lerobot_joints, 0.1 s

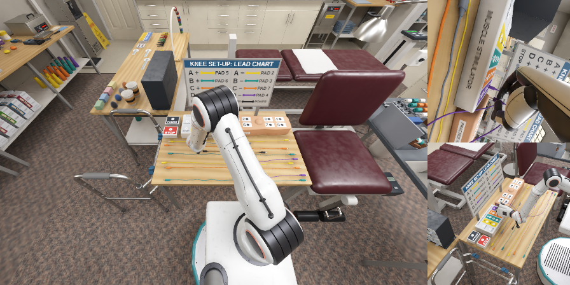R joints -31 50 109 79 -73 -75, 707 113 112, 47 -81 -35, 87 50 1, 0, tips 25 53 155, 26 78 156, 9 65 89, -14 62 79, -31 59 72. Torso joints 568. Base. Head 0 54. Camera 14 158 864, 58 0 -81, 0 -100 0
{"j1.pos": -30.9, "j2.pos": 50.3, "j3.pos": 108.7, "j4.pos": 79.3, "j5.pos": -73.4, "j6.pos": -75.0, "grip.pos": 0, "thumb_x.pos": 25.0, "thumb_y.pos": 53.2, "thumb_z.pos": 154.7, "index_x.pos": 26.1, "index_y.pos": 78.3, "index_z.pos": 156.2, "middle_x.pos": 9.2, "middle_y.pos": 64.7, "middle_z.pos": 88.6, "ring_x.pos": -14.2, "ring_y.pos": 61.9, "ring_z.pos": 78.5, "little_x.pos": -31.4, "little_y.pos": 59.5, "little_z.pos": 71.6, "t1.pos": 567.5, "forward.pos": 0.0, "left.pos": 0.0, "turn_left.pos": 0.0, "pan.pos": 0.1, "tilt.pos": 54.5}

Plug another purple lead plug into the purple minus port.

{"j1.pos": -31.0, "j2.pos": 52.1, "j3.pos": 108.0, "j4.pos": 79.1, "j5.pos": -74.6, "j6.pos": -73.1, "grip.pos": 0, "thumb_x.pos": 26.7, "thumb_y.pos": 61.7, "thumb_z.pos": 150.5, "index_x.pos": 27.8, "index_y.pos": 70.2, "index_z.pos": 152.1, "middle_x.pos": 9.2, "middle_y.pos": 64.4, "middle_z.pos": 88.0, "ring_x.pos": -14.5, "ring_y.pos": 61.8, "ring_z.pos": 77.8, "little_x.pos": -30.8, "little_y.pos": 59.3, "little_z.pos": 72.0, "t1.pos": 567.5, "forward.pos": 0.0, "left.pos": 0.0, "turn_left.pos": 0.0, "pan.pos": 0.0, "tilt.pos": 54.5}
